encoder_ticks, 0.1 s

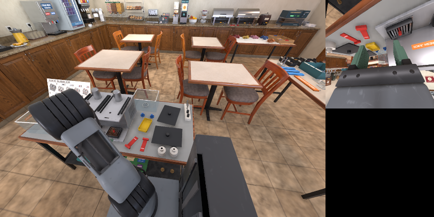R joints 31 27 124 -55 36 127, 348 -279 886, -16 -47 -87, 94 -34 1, 62. Torso joints 497. Base. Head -83 43. Camera -50 84 1530, 9 -73 -68, -99 -12 0
2400,2353,3456,1418,2457,3489,62,497,0,0,2048,1102,2537

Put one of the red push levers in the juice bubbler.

2474,2297,3496,1584,2405,3297,62,497,0,0,2048,1102,2537
